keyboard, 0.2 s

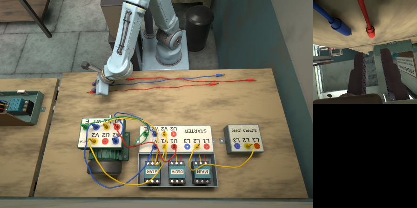R -308 731 416, -75 67 -4, 6 0 -100, 20. Base. Camera 779, -4 92 40, 100 4 0

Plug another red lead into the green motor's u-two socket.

> a9 f13 s4
